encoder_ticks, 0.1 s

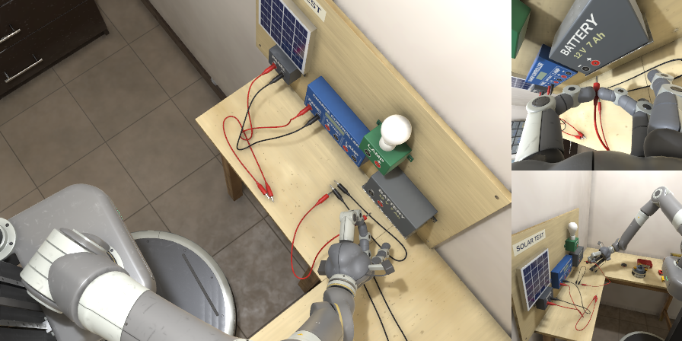R joints 64 59 26 111 68 50 -30, 619 -165 132, 72 53 -44, 5 -67 -74, 3, tips 0 -15 158, 30 95 176, 0 12 162, -30 95 177. Torso joints 844. Base. Camera 272 -275 1388, 15 26 -95, 85 -52 0
2773,2715,2342,3310,2818,2612,1702,3,0,-15,158,30,95,176,0,12,162,-30,95,177,844,0,0,2048

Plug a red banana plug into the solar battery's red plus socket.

2765,2752,2345,3261,2772,2652,1712,0,0,4,145,30,95,176,0,-20,136,-30,94,177,844,0,0,2048
